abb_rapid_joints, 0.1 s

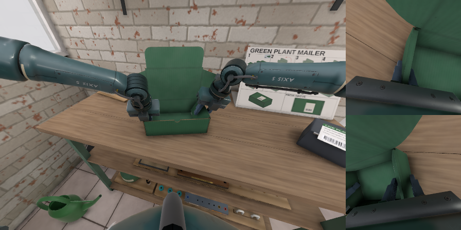R joints 111 41 -107 102 -82 62 -122, 516 -124 51, 28 26 -92, 6 -97 -25, 34. L joints 122 26 -124 108 -93 61 -96, 504 108 23, 42 3 -91, 6 -100 -1, 9. Torso joints 260. Base. Head 0 38. Camera 115 0 351, 79 0 -61, 0 -100 0
T_ROB_R: MoveAbsJ [111.2,41.4,-107.3,102.1,-81.7,62.2,-121.7], vmax, fine, tool0;
T_ROB_R: g_MoveTo 34.2;
T_ROB_L: MoveAbsJ [122.0,26.1,-123.8,107.9,-93.3,60.9,-96.1], vmax, fine, tool0;
T_ROB_L: g_MoveTo 9.2;
Set_torso [260.4];
Set_base [0.0,0.0,0.0];
Set_head [-0.1,38.0];

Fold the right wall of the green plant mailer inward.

T_ROB_R: MoveAbsJ [113.8,36.1,-112.3,105.8,-93.9,64.7,-111.9], vmax, fine, tool0;
T_ROB_R: g_MoveTo 30.2;
T_ROB_L: MoveAbsJ [122.0,26.0,-124.2,108.6,-95.1,60.3,-94.7], vmax, fine, tool0;
T_ROB_L: g_MoveTo 7.6;
Set_base [0.0,-0.1,0.0];
